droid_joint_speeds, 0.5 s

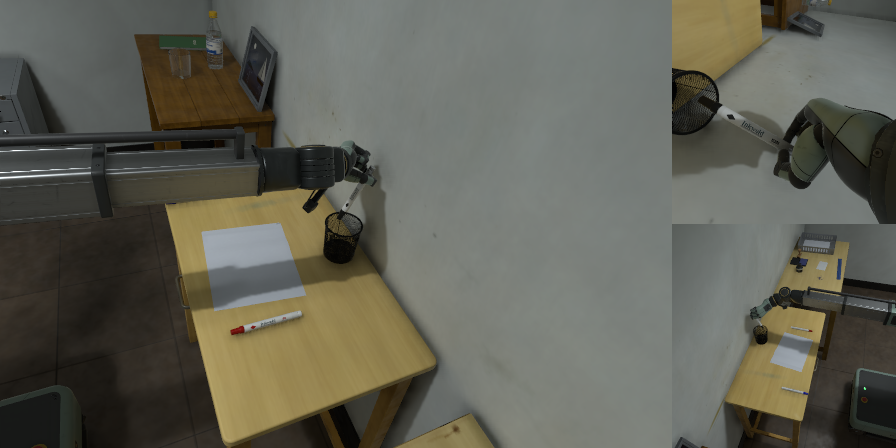R joints 3 88 194 195 60 -40 -141, 1023 43 233, 89 -11 -44, 12 99 0, 2, tips 17 34 106, 19 58 108, 6 45 63, -10 42 56. Torso joints 606. Camera 564 -604 731, 40 66 -64, 90 -41 13

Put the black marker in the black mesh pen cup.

[0.00, -0.13, 0.001, 0.001, 0.20, 0.09, -0.25, 1.00, 0.000, 0.000, 0.000, 0.000, 0.000, 0.000, 0.000, 0.000, 0.000, 0.000, 0.000, 0.000, 0.000]
